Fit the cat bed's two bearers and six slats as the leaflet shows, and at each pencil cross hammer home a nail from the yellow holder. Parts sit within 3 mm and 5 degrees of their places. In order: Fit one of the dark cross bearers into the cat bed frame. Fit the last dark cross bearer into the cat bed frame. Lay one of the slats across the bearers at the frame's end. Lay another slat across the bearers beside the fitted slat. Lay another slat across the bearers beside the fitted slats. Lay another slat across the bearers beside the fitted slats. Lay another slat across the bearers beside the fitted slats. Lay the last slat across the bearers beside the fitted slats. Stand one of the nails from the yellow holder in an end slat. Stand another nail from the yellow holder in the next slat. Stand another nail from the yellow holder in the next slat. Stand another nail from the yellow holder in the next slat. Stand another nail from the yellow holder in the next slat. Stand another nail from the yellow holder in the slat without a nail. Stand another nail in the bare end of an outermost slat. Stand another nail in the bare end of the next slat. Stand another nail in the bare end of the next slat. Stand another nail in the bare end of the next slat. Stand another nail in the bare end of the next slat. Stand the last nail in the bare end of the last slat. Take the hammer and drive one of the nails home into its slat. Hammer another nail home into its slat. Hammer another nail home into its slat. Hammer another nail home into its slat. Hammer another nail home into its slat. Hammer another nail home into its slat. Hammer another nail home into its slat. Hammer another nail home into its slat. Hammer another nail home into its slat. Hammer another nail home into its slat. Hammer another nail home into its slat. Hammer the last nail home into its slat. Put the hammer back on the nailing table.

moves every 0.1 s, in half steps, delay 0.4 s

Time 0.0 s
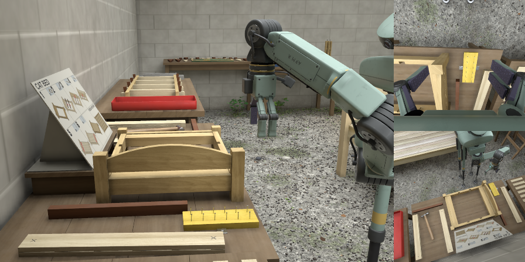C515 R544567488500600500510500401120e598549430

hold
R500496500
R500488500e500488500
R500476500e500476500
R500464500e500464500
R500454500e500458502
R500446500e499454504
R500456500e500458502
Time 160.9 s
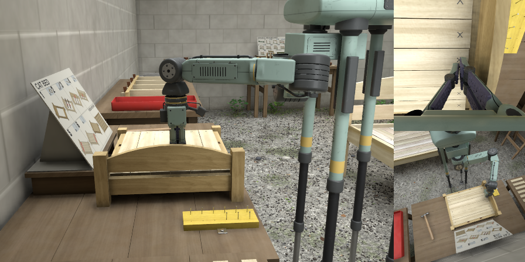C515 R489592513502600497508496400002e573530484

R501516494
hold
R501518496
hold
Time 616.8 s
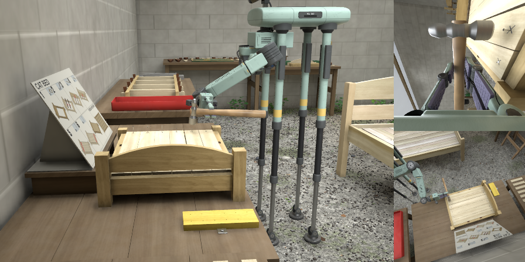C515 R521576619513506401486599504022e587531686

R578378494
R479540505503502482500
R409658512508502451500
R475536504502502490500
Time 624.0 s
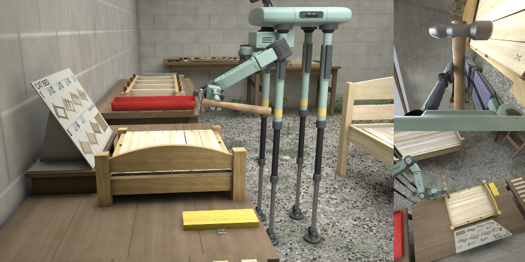C515 R524571619507506400481598505023e597527688

R479540503503500484500e463524490
R413652512503500454500
R481522503499500494500
R580354493495502546500
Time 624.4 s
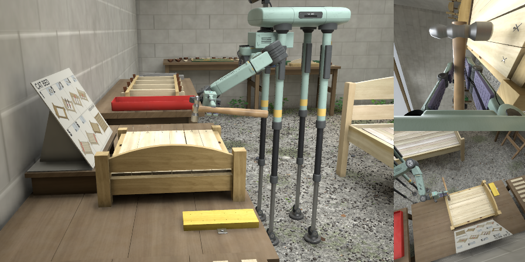C515 R523574619507506400483598504023e592530687

R545430495499500518500
R436620510506502460500
R425624510506502464500
R531438499497500522500e552468516
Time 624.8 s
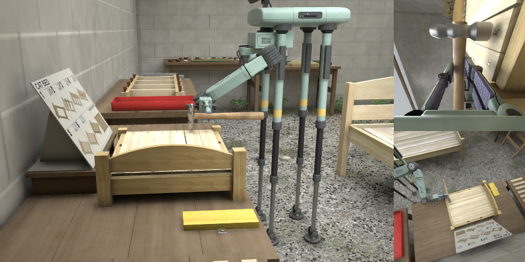C515 R518582620508506400490599505023e586534685

R582368495502502539500e618424535
R502500500501502492500e498500500
R415648511508502453500
R461560506503500484500
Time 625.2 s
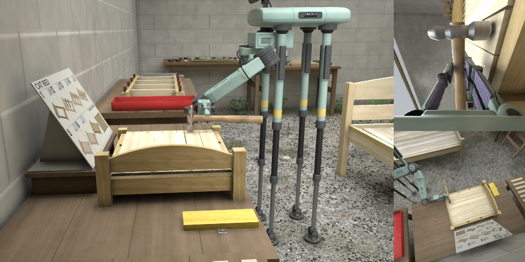C515 R514588620508505400496600505023e583535685

R574360492493498541500
R567362497500502528500
R468490513501502480500
R416580517502500460500
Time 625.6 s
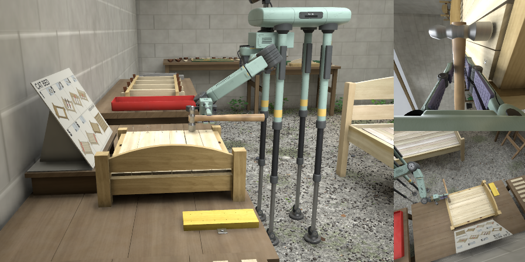C515 R513589620509504400499600504025e586534685

R450570510
R495526503
hold
hold
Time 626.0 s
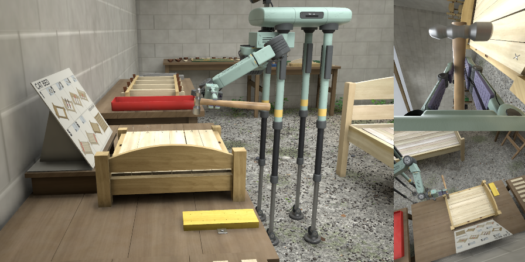C515 R517577621507508401494600507022e594524689

R500498500498500500500
hold
hold
R552434490496500528500
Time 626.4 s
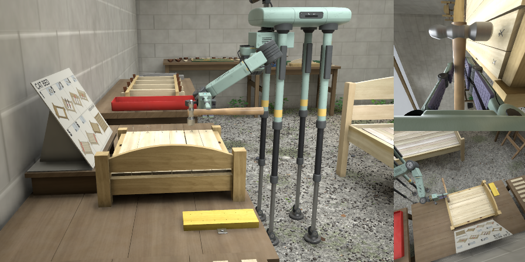C515 R514583622508508401499600508022e585529686

R586398483495500546500
R530492491498498512500e528504502
R422650506503498458500e379594460
R421626510502500464500e398576466
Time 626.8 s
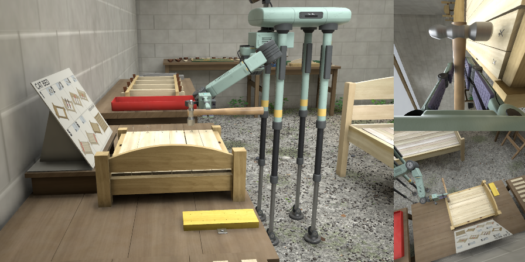C515 R514583622507507401499600507022e585529686

R528442500497500520500
R592360496501504543500
R512482500502502500500
R411648510508502453500
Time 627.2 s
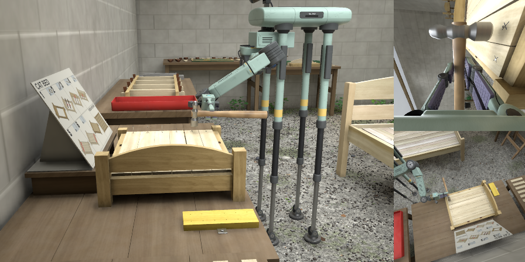C515 R514589620509506401500600506024e588531686

R440592509502502474500
R557400497493500531500
R584374495503502535500
R488520500502500490500
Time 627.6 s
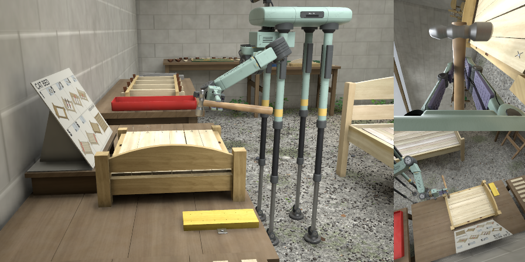C515 R519581620508508401491599507022e595527688

R405656509504500452500e372596461
R461558506499500484500e454538485
R574370496494500540500e608430533
R570394495500502528500
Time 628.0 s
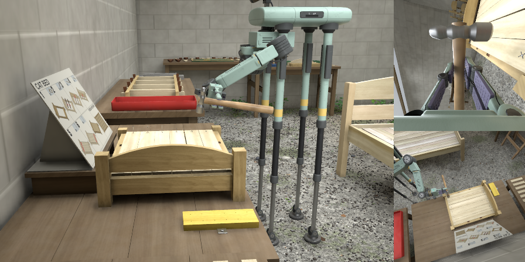C515 R524573620507507401483598506022e597524689

R467560505503500480500
R407656512503500454500
R481522503499500496500
R582358493499502544500
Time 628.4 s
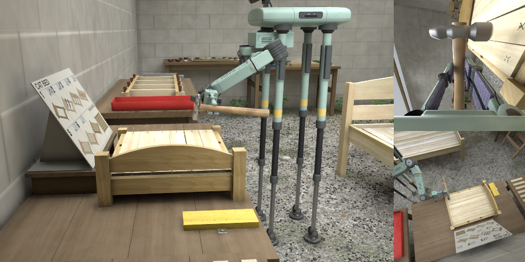C515 R524573620507506400482598504022e593528687

R554414494501502520500
R446598508503500468500
R413644510501500458500
R506480501497500508500e517492505
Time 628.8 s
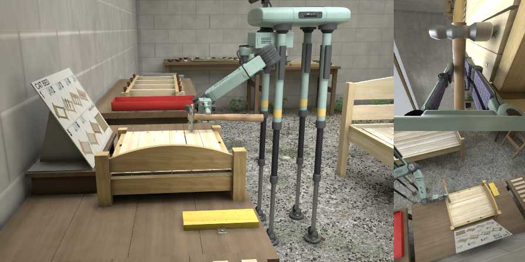C515 R517583620508506401490599505023e584533685

R592354494503502543500e635416540
R537444496500502512500
R426630508502500460500
R426622508499500465500
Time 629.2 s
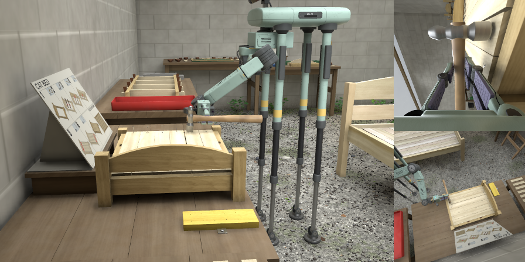C515 R513589620509504400497600504023e582534685

R528440500497500520500
R590356496499502542500
R514478500500502500500
R416650509508502453500
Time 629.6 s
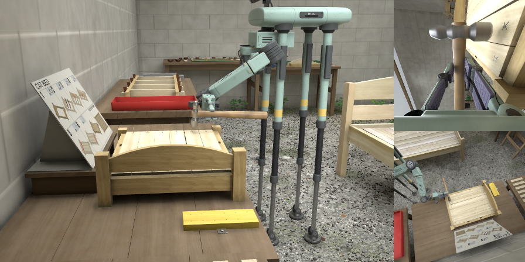C515 R514590620509506401499600506024e588531686

R442592507504502472500
R553398496495500532500e581448525
R580370494500502536500
R492518501500500490500
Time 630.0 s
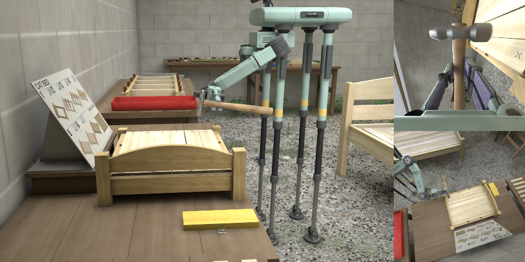C515 R520581620507507401490599506023e594525688

R409658510504500452500
R463558506499500484500
R572364493493500541500e608430533
R570388495501502531500e599432530
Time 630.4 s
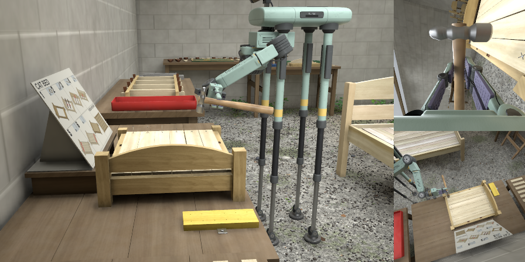C515 R524573620506507400482598506023e597524690

R471558503503500480500e452534486
R409658512504500452500
R485518504497500495500
R584350495497502546500
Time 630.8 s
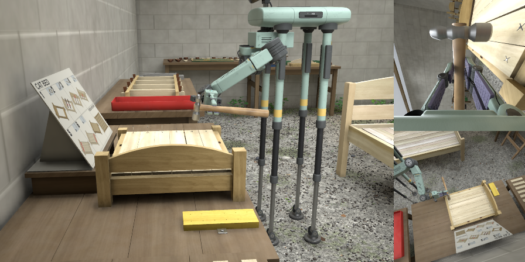C515 R523573619507506400482598505023e592527687

R557372497500502526500e601444528
R460504512501500478500e467522489
R419588515502500460500e406562467
R454566509500500478500
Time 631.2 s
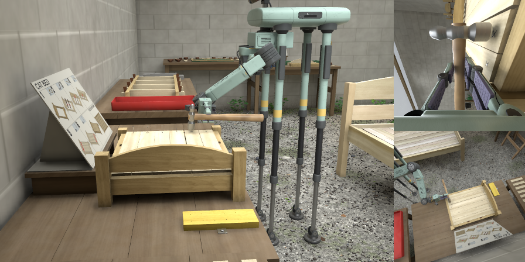C515 R517583620508506400491599505023e584532685

R499522504
hold
hold
hold
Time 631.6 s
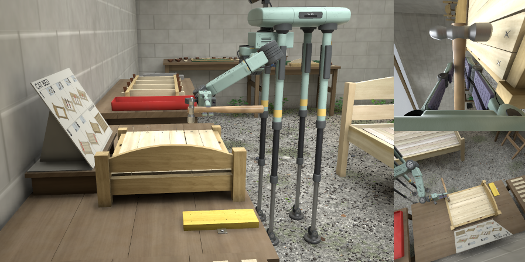C515 R513582622508507401499600507023e588530686

hold
R492488499
R482478499
R462468498
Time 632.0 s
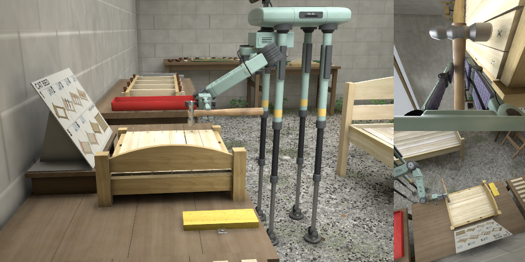C515 R514584622508507401499600507022e586532686

R444466497
R426478496500502502500
R415488497
R415496497498504500500
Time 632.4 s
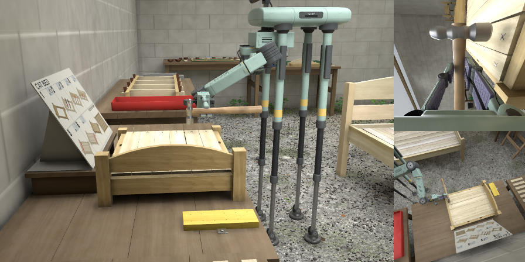C515 R512581622508507401499600507023e585531686

R422494496498504500500
R444498497
R464498498
R484498499
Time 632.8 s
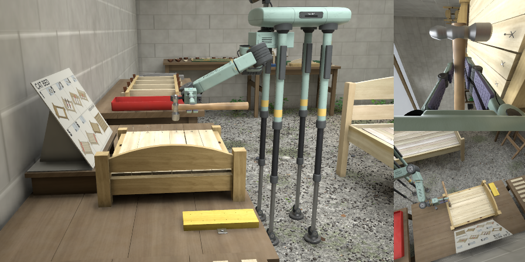C515 R496577620507507401499600507023e574532685

R494496501500502502500
hold
hold
R471418477498496500500
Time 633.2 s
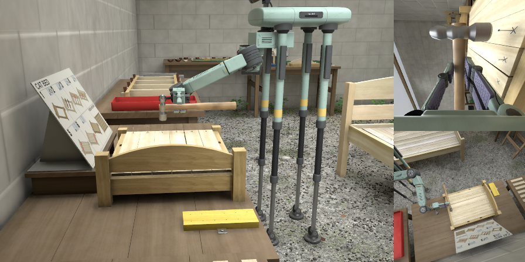C515 R485577620506507400499600507023e564535686

R451372464498492500500
R488496486
R540662518
R515568504
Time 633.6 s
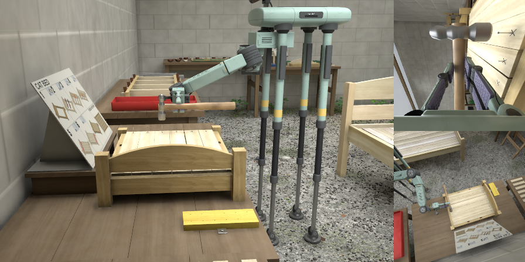C515 R485576620505508400499600508022e564534686

R462368482
R488444498
R540628518501500506500
R517566493495500530500
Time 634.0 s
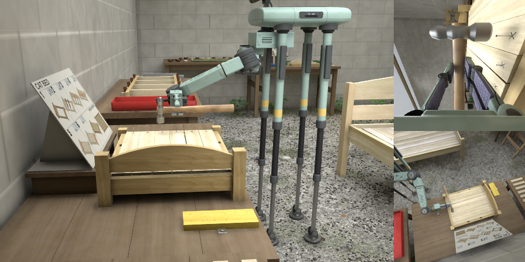C515 R485583618508506401499600506023e560538686

R469376465492500547500
R485438496501500506500
R531626537507500455500
R508566511501502484500
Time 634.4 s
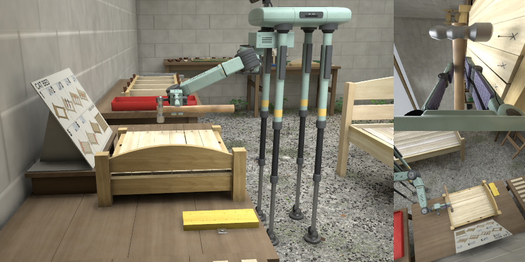C515 R485583617508507401496600506023e561538686

R469374467494500540500
R493444491502498512500e499476504
R533626536506500460500
R508568511501502484500
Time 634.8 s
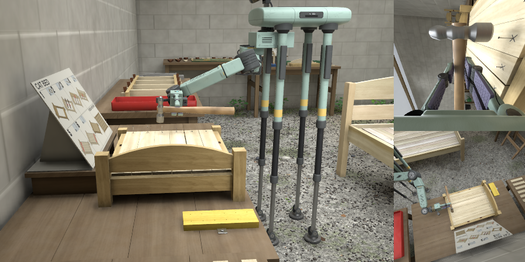C515 R484583618509506401499600506023e561539686

R469374467494500540500
R493444491502498512500
R534634538506500460500
R510570512501502484500
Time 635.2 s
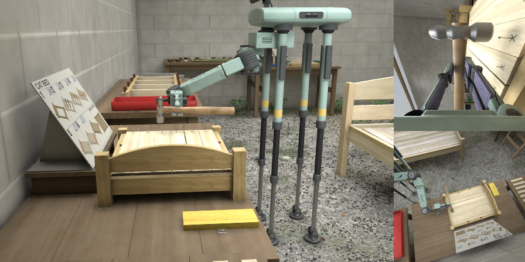C515 R484584618508506401499600506023e561538686

R469372467494500540500
R493444491502498512500
R533630536506500460500
R508572511501502484500
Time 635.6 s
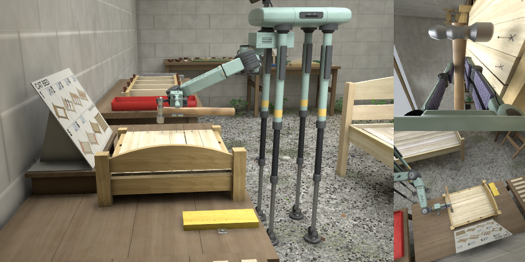C515 R484584618508506401498600506023e561539686

R469376467494500540500
R493446493502498512500e499474504
R534634538507500459500
R508570511501502484500
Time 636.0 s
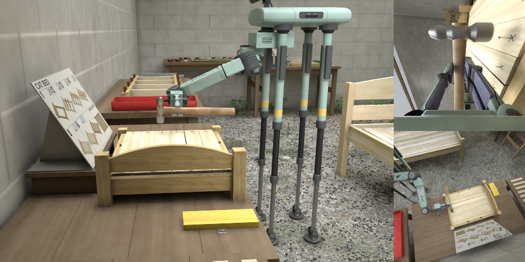C515 R484584618508506401498600506023e561539686

R469378467494500540500
R495448491502498512500
R535628536506500460500
R512574514501502484500
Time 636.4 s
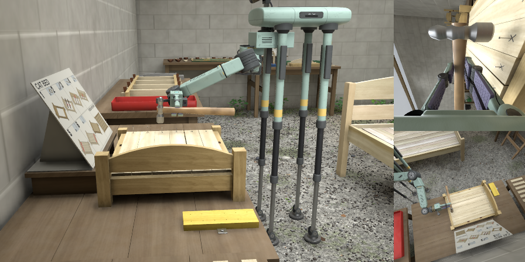C515 R484584618508506401499600506023e560539686

R469376469494500540500
R493446491502498512500
R535634536507500459500
R510572512501502484500
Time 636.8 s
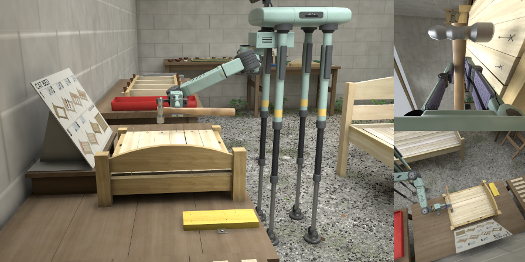C515 R484584618508506401499600506023e561539686

R467364468493500541500
R486376488500498524500
R527534537505500470500
R530614541505502456500
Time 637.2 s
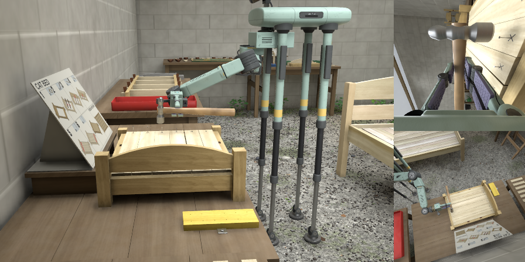C515 R484584618508506401499600506023e561540686

R515572519
R507526505
R504512503500500498500
hold
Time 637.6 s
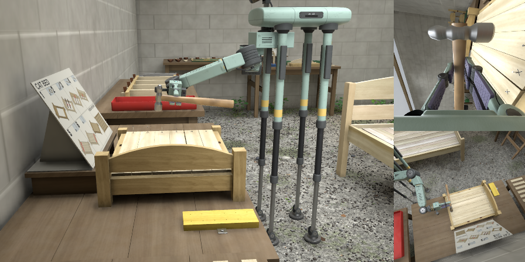C515 R483572618508506401495600506022e562534686

R500502502500500500500
hold
hold
hold
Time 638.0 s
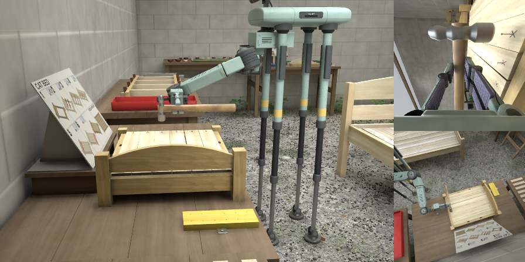C515 R484578619509507401499600507022e562537686

hold
R476422474497492532500
R460380457496486550500
R495508491499488506500e469512505
R535662534503496454500
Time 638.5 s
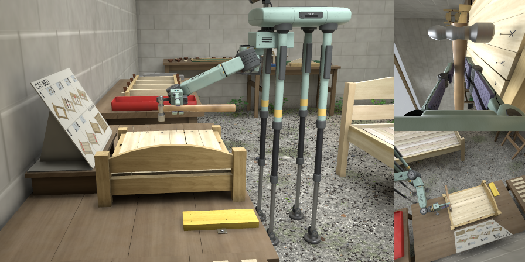C515 R484578619509507401499600507022e561537686

R513562510499502484500
R470372471496500540500
R491442491504498515500
R533628532506500460500
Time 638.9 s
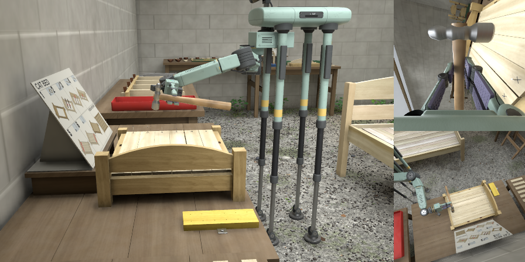C515 R482575616515508402489599507022e557537687

R509568509499502484500
R469372469493500541500
R491442493502500514500
R535626532506500460500
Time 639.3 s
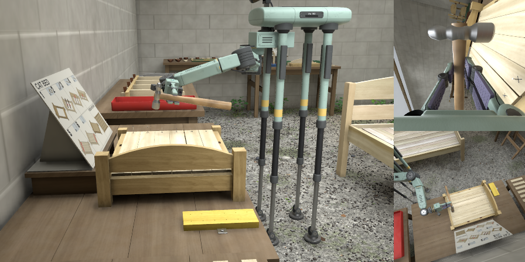C515 R482574617516509402488599508022e556536687

R511570510501502482500
R469376469494500540500
R493448493502498512500e497476504
R535634534506500460500
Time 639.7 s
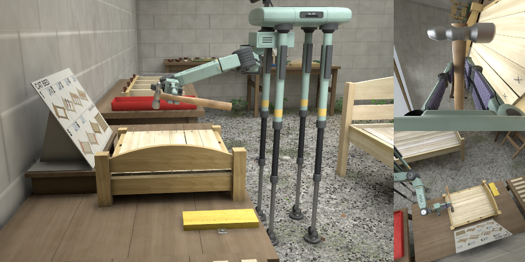C515 R482574617515509402488599507022e557537687

R510574512499502482500
R468376471494500540500
R493446493502498512500
R533626532506500460500
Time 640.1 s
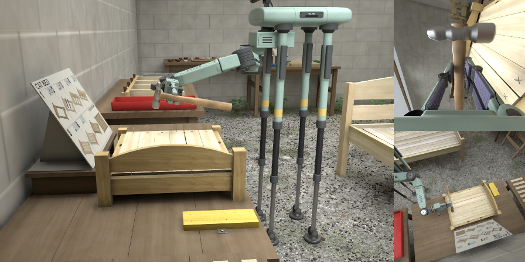C515 R482574616516509402488599507022e556537687

R511574510501502482500
R470382471494500538500
R493444493502498514500
R535632534506500460500
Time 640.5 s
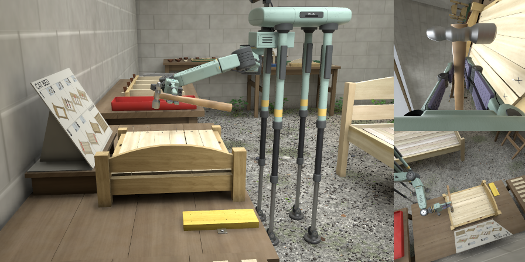C515 R482574616516509402488599507022e556537687

R511574510501502484500
R470380471494500540500e501454506
R493448493502500514500
R535632534507502459500
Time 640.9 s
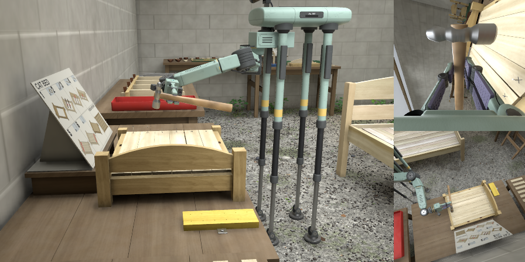C515 R482574616516509402488599507022e556537687

R511574510501502482500
R470382471494500538500
R495450493504498513500
R535632534506500460500
